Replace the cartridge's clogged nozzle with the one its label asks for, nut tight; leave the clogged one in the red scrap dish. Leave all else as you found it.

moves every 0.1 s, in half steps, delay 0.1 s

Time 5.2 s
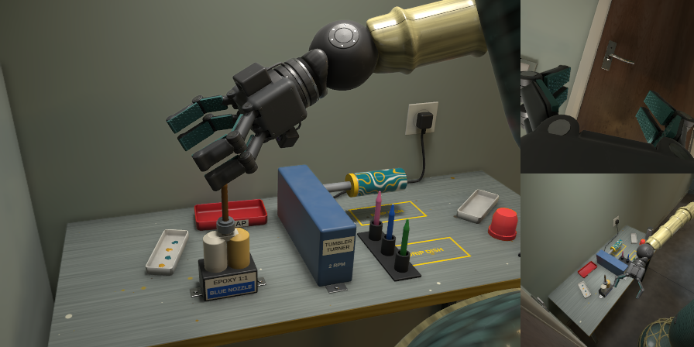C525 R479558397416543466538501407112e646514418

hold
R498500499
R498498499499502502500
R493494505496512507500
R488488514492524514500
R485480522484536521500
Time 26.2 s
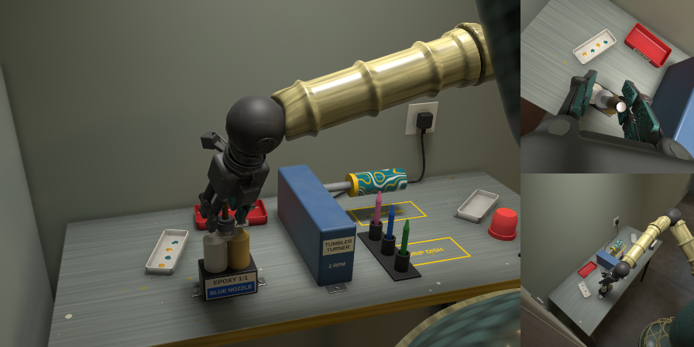C525 R485610452477586546590501543045e613533442

R505498498501610498500
R508500498501614498500
R507500495501614498500
R504500493501614498500
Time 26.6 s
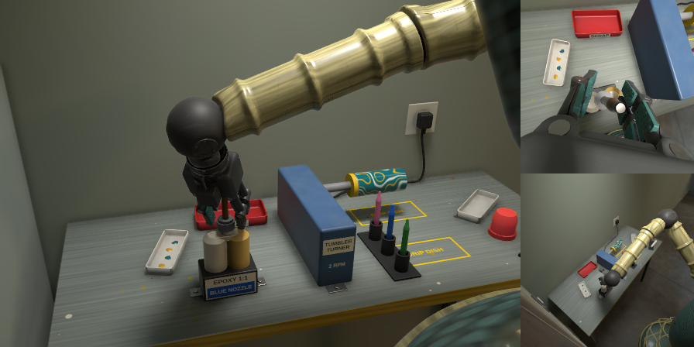C525 R487610452518586548594500465045e590525437

R504500493498612499500
R504500493498612499500e443504491
R504500493500612500500e451490481
R500498491501612498500e468492487
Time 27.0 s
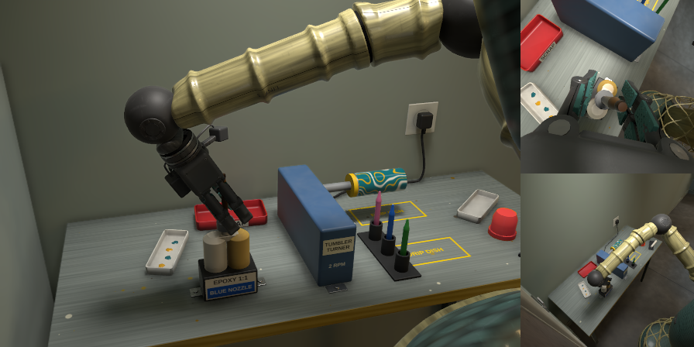C525 R488610451548586518536499407045e575525434

R499498490500612500500e491504500
R498502492500608500500e517516514
R498500495500604500500e536518522
R496500495500600500500
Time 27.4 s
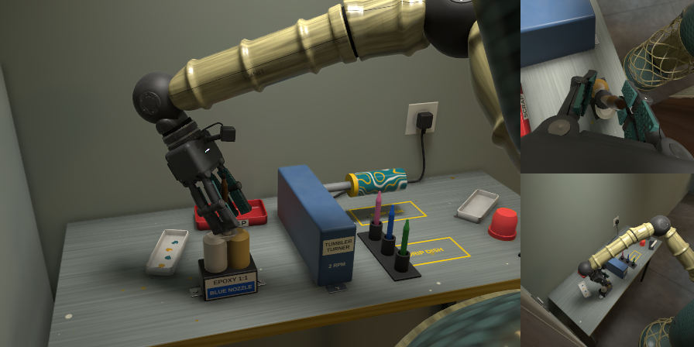C525 R487609449546586477456500410045e572525434

R494500494502604501500
R493500496502610501500
R495498497501614503500
R494500499501612503500
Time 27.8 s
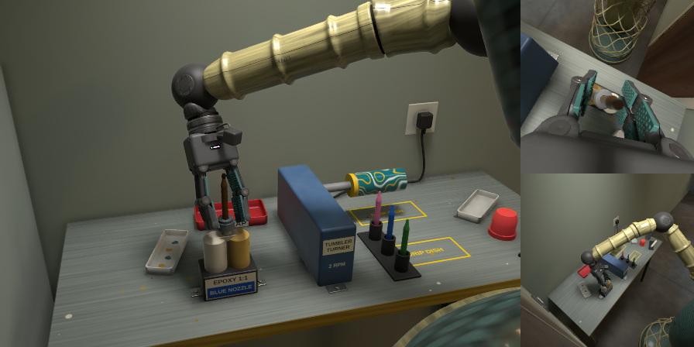C525 R486610448517586452405501467045e583524436

R493500501501612503500e595470483
R492498502502612501500e600474481
R495498504502614501500e591464469
R495498504501612503500e568444449
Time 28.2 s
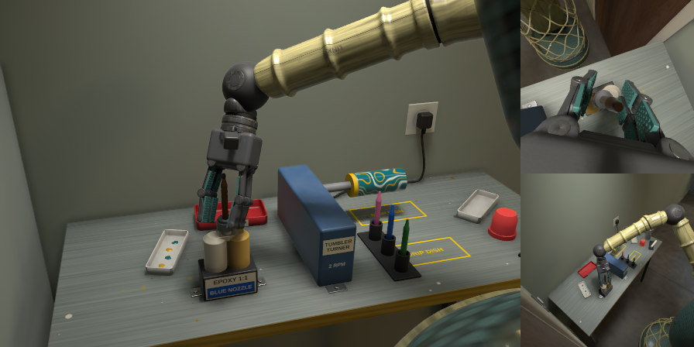C525 R484610448476586455412501548045e602518432

R496498502501608503500e533424429
R496498502502598501500e502416419
R499498502503578499500e488430429
R501498503503554499500e485452450
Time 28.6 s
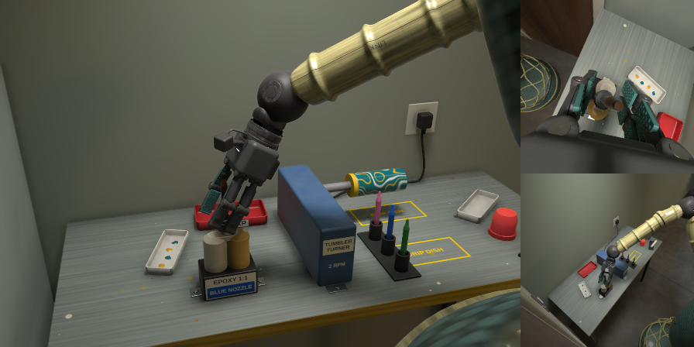C525 R483610449451586485473501596045e610503419

R502500501502526501500
hold
hold
hold
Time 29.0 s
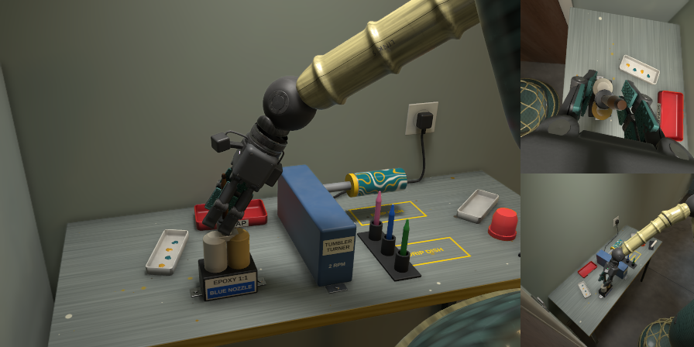C525 R483610450448586499498500600045e608497413

R498498499
hold
R498498499
hold
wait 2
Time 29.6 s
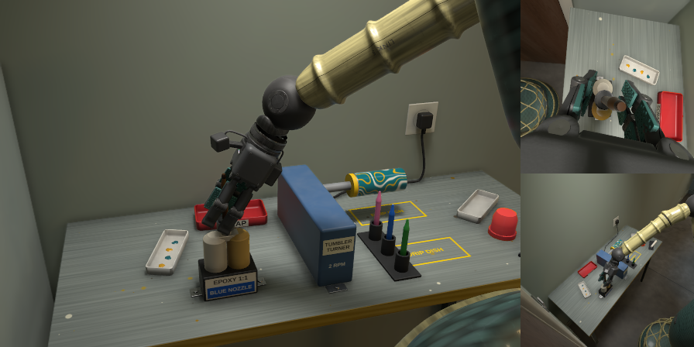C525 R483609449449586499497500600045e608497413

R500500500500500500460
R500500500500500500460
R498500499500500500460
R498498499500500500467
hold
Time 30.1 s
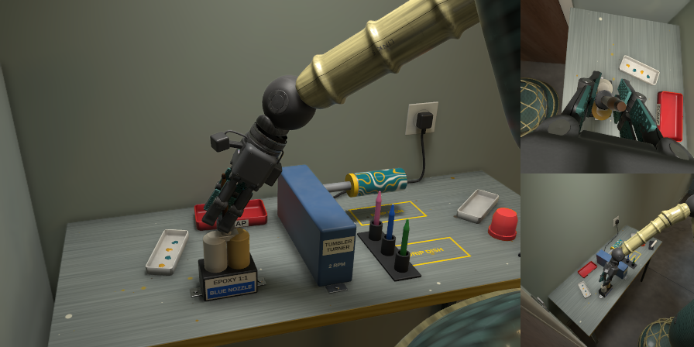C525 R483609449449586498497500600031e608497413

hold
R498500499500496500500
R499500497500482500500e526534535
R498500496500464500500e547566563
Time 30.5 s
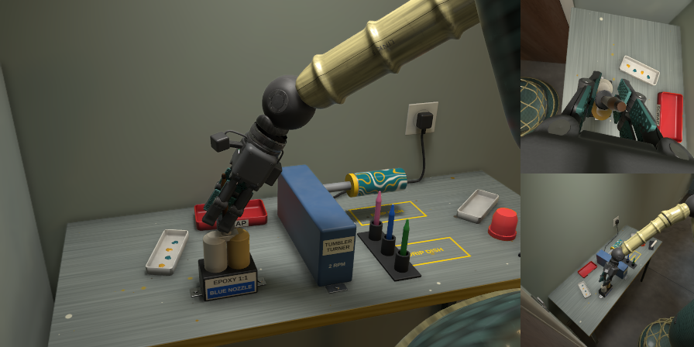C525 R483609449449586497495500600031e608498413

R498500495500446500500
R499500493500428500500
R499500493499412502500
R502500492499400502500
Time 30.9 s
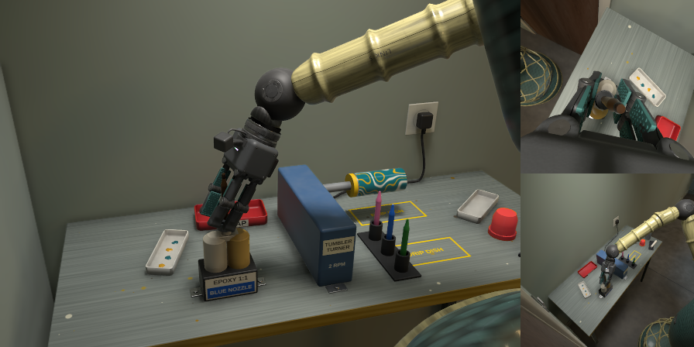C525 R483609448456587476452500588031e616514428

R502502492498392503500
R504502493496388502500
R505502496496388502500
R506502497497388501500
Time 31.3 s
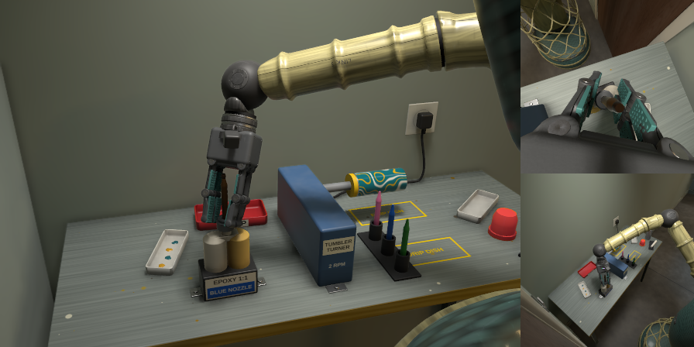C525 R485609448482586453407501537031e607533442

R505502498499388502500
R506502501497390501500e409514502
R505502503497396501500
R505502503497400501500
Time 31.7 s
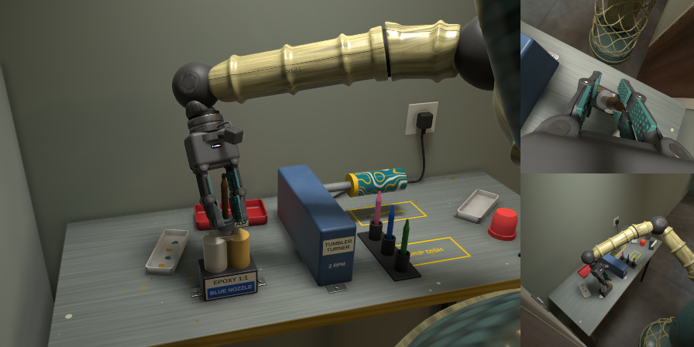C525 R487609448527586456414501449031e588539445

R504502505497398501500
R503502506498392499500
R501502507498390499500
R499502506498392499500e484466479
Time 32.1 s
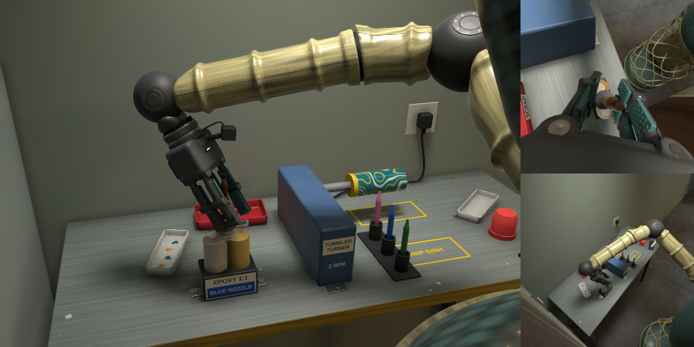C525 R488609449549586487474501403031e577539443

R498500508498392499500e487416449
R496500507498390499500e505414450
R495502509498388499500e532452477
R493502508497390498500e556484499
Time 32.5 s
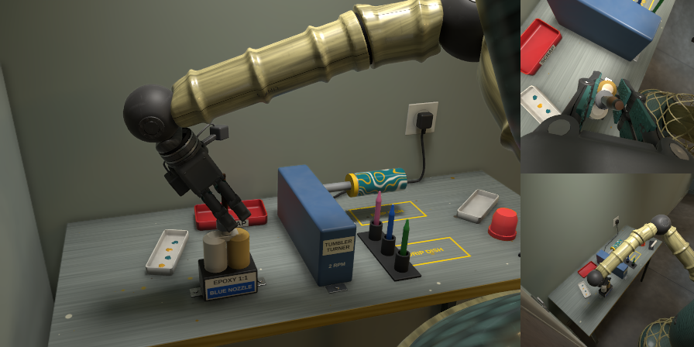C525 R487609451544586527551501414031e576526436

R493502505498388499500e575500510
R491502504498390499500e587512517
R492502502498390496500e598522521
R490502501499390497500
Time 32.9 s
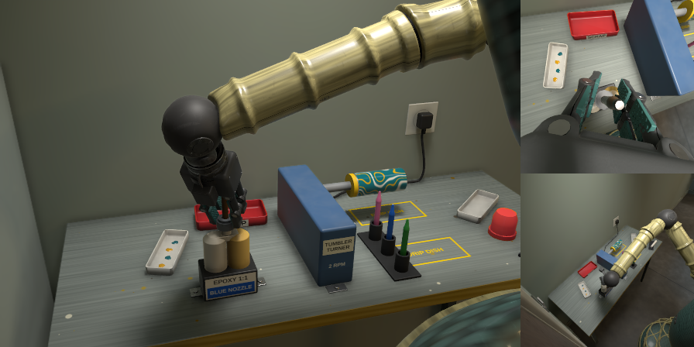C525 R486609452510586551598501480031e591525437

R491502500499394497500
R492502498499400497500
R493502496499408497500e589556518
R493502496499416497500e575558517
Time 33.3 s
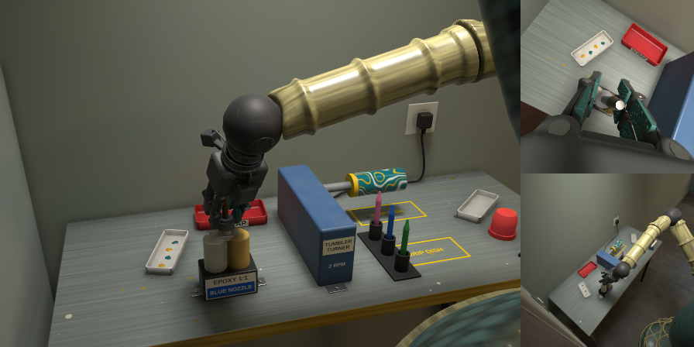C525 R484609452472585543584501554031e614533442

R493502496501430498500e555550513
R495502497501450498500
R497502498501468498500
R497502498501484498500
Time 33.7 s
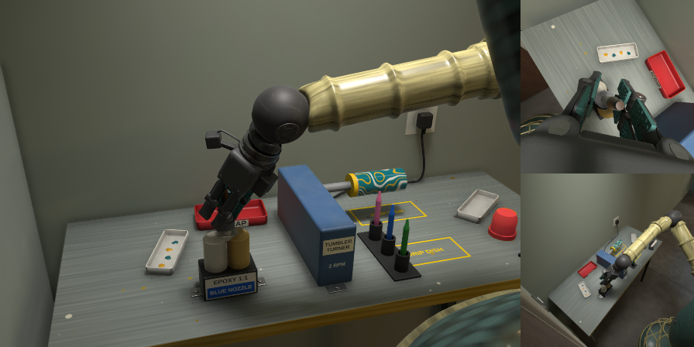C525 R484609451455586526551500586031e627544444

R498502499
hold
hold
R498502499500502500514
hold
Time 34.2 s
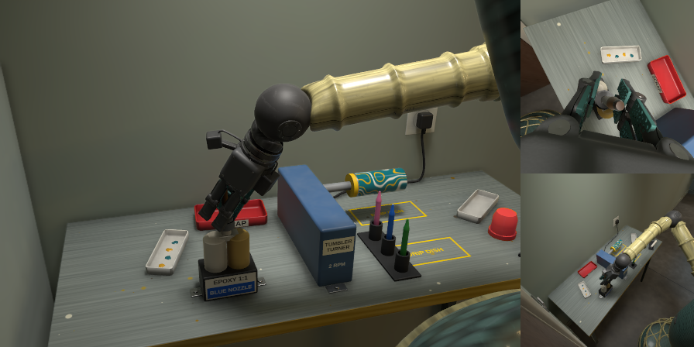C525 R484609451454586524547500588031e629545445

hold
R500500500501500498500
R500500500501510498500
R502500501500530500500
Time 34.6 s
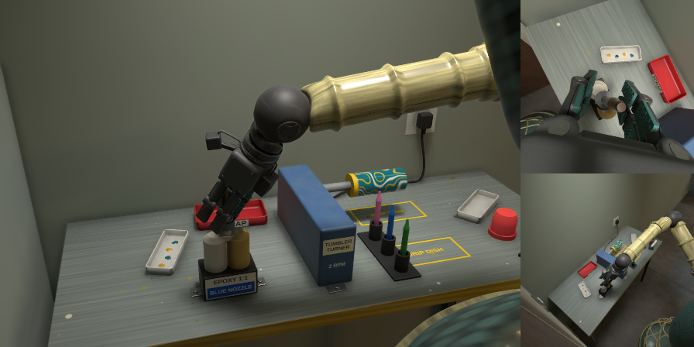C525 R484609451455586524548500588045e628545445

R502498501500552500500
R503500502501570498500e441452490
R502498504501584498500
R504500505500594500500
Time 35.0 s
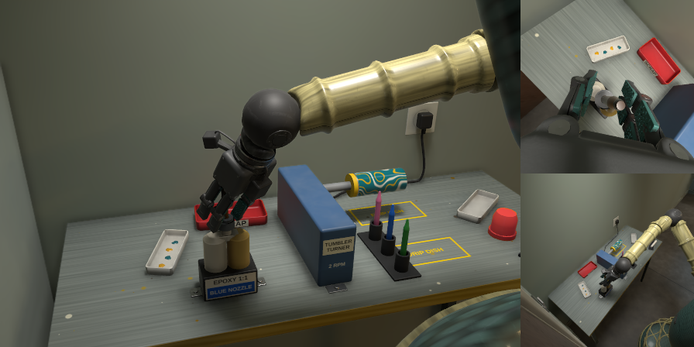C525 R484609451466586538575500566045e621538443

R505498503500600500500
R507500499501606498500e387458480
R507498499501610498500
R506500497501614498500
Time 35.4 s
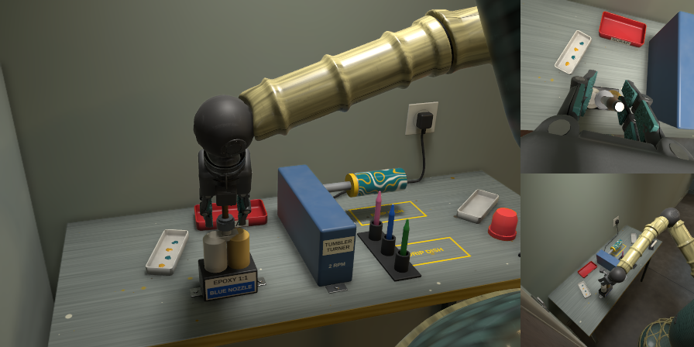C525 R486609452499586551600501500045e600527439

R507500495501614498500
R506500494501614498500
R504500493499614497500
R502500492498612499500e441494483
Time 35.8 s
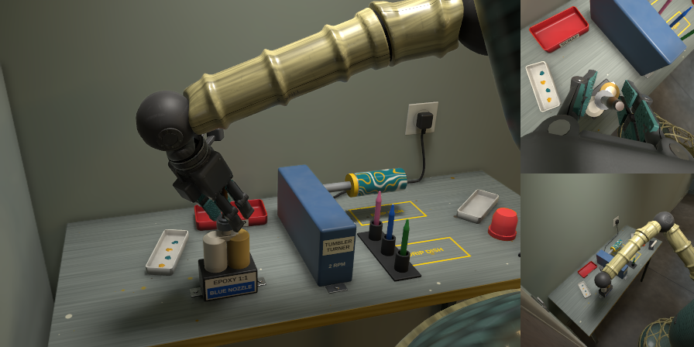C525 R487609451538586534567501425045e580524435

R502500492500612500500e455486479
R500496491502614501500e475494491
R498500492500612500500
R498502495500606500500e521520519
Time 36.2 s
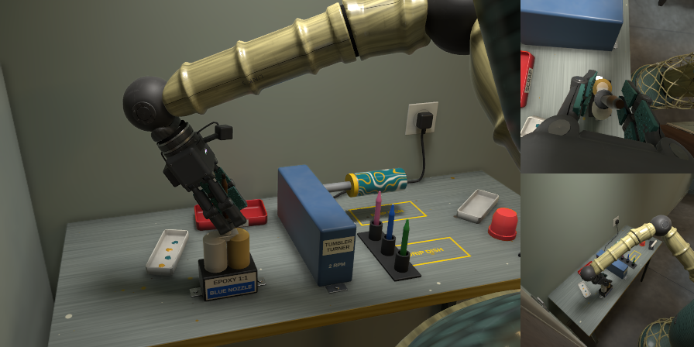C525 R487609449551586494489500401045e571523432

R497500494500600500500
R497498494500602500500
R494498494500608500500
R493500496502612501500
